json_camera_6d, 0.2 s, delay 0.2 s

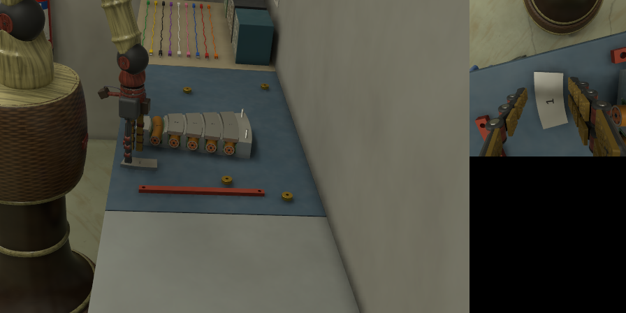R -291 -18 1695, -10 85 52, 12 -50 85, 59. Base. Camera 935, 10 -85 -51
{"arm": {"position": [-0.291, -0.018, 1.695], "rotation": [-0.988, -0.147, 0.054, 0.121, -0.504, 0.855], "gripper": 0.059}, "base": [0.000, 0.000, 0.000]}

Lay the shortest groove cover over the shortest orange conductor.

{"arm": {"position": [-0.294, 0.004, 1.710], "rotation": [-0.988, -0.148, 0.053, 0.121, -0.505, 0.854], "gripper": 0.059}, "base": [0.000, 0.000, 0.000]}
